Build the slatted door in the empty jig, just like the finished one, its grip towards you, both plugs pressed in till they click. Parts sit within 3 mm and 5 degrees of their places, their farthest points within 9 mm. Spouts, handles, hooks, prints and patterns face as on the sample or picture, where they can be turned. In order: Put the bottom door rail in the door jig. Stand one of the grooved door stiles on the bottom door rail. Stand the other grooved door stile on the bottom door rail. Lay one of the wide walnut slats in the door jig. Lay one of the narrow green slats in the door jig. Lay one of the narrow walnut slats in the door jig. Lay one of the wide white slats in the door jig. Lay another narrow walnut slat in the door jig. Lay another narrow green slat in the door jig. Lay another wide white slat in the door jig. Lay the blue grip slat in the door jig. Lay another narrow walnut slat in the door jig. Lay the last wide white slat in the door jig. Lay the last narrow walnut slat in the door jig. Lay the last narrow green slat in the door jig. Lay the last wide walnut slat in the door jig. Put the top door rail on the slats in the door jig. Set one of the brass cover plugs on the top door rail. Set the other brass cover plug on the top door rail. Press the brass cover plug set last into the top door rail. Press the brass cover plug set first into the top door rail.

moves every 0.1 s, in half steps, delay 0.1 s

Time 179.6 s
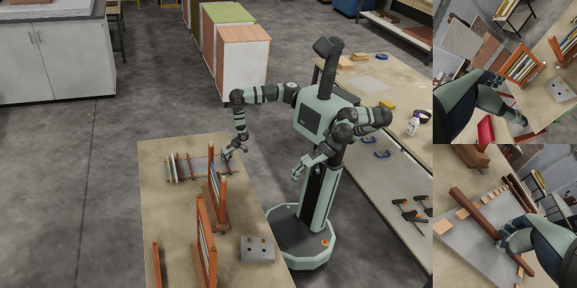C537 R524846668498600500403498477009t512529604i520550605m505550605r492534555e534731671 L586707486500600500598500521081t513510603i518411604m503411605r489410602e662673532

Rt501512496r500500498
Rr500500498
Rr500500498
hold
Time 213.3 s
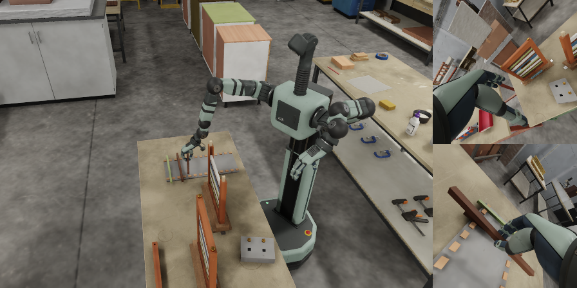C537 R463824645506600501400506494007t513529604i520549605m506549605r492535547e503708659 L585707490500600500592500538081t513510603i518411604m503411605r489410602e651673548

R491420427501516492500
R502414433
R510410436500498498500
R517410439500494498500
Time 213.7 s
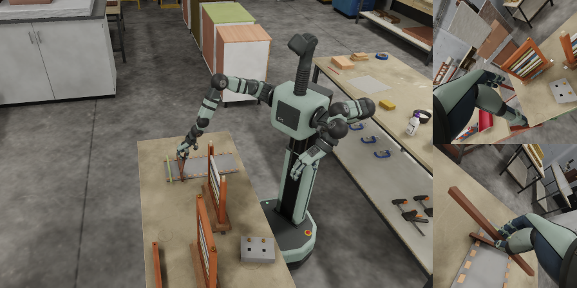C537 R461807629512599501401512507007t513529604i520549605m506549605r492536547e509697652 L585707490500600500592500538081t513510603i518411604m503411605r489410602e652673548

R523412439500492498500
R531416438500490498500
R539420439500490500500
R551426437500490500500
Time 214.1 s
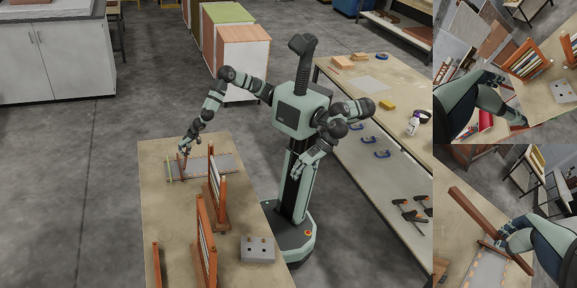C537 R466788615514599502401514502007t513529604i520549605m506549605r492536547e518685649 L585707490500600500592500538081t513510603i518411604m503411605r489410602e652673548

R559434438500488500500
R565440438500488500500
R569444439500488498500
R569446439500488498500
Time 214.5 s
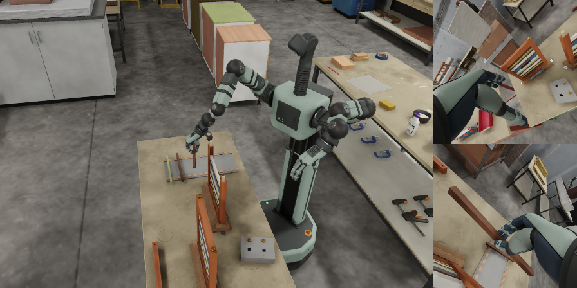C537 R477775603513599503401513494007t513529604i520549605m506549605r492536547e529676645 L585707490500600500592500538081t513510603i518411604m503411605r489410602e652673548

R571446437500486500500
R571446439498488500500
R571448441498488498500
R566452445500488498500
